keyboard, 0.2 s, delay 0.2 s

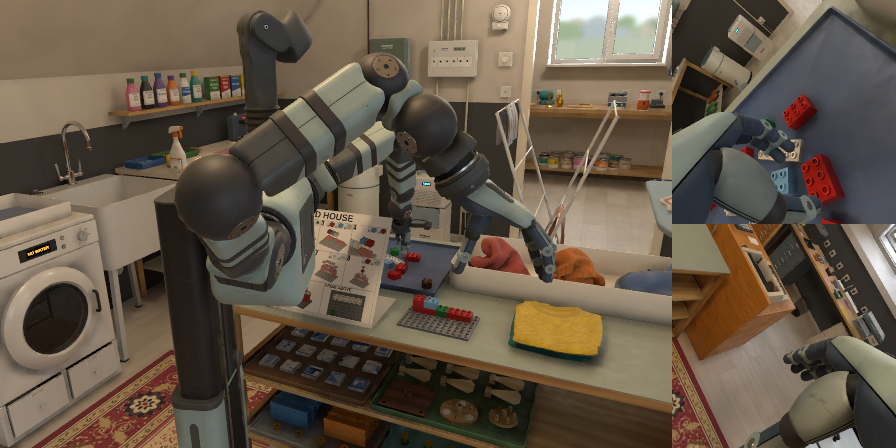R 196 259 600, 0 100 0, 99 0 -12, 81, tips 13 -10 103, 18 89 104, 3 90 105, -11 90 102. L 206 621 1582, -2 100 -1, -18 -1 -98, 44, tips 13 -11 104, 20 -68 106, 5 -67 105, -8 -34 55. Base. Camera 701, -1 31 95, 100 2 0

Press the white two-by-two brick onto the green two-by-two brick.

L> a34 w31 q3
